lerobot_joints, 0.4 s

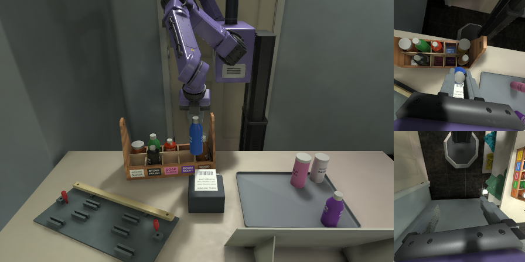R joints 156 25 60 115 -7 -92 86, 346 -47 421, 0 0 -100, -13 99 0, 94. L joints 132 12 -75 110 76 -99 15, 218 536 266, -2 -43 -90, -100 3 1, 24. Torso joints 822. Base. Camera 206 1292 640, 1 -87 -49, -100 -1 -1
{"right_j1.pos": 155.9, "right_j2.pos": 24.9, "right_j3.pos": 60.1, "right_j4.pos": 114.6, "right_j5.pos": -7.0, "right_j6.pos": -91.5, "right_j7.pos": 85.6, "right_grip.pos": 100, "left_j1.pos": 131.9, "left_j2.pos": 12.5, "left_j3.pos": -75.4, "left_j4.pos": 110.0, "left_j5.pos": 76.1, "left_j6.pos": -99.1, "left_j7.pos": 15.1, "left_grip.pos": 25, "t1.pos": 822.4, "forward.pos": 0.0, "left.pos": 0.0, "turn_left.pos": 0.0}

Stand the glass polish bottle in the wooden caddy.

{"right_j1.pos": 155.9, "right_j2.pos": 25.0, "right_j3.pos": 60.1, "right_j4.pos": 114.8, "right_j5.pos": -7.1, "right_j6.pos": -91.3, "right_j7.pos": 85.6, "right_grip.pos": 100, "left_j1.pos": 136.1, "left_j2.pos": -6.6, "left_j3.pos": -67.2, "left_j4.pos": 128.0, "left_j5.pos": 82.5, "left_j6.pos": -94.9, "left_j7.pos": 24.9, "left_grip.pos": 0, "t1.pos": 823.2, "forward.pos": 0.0, "left.pos": 0.0, "turn_left.pos": 0.0}
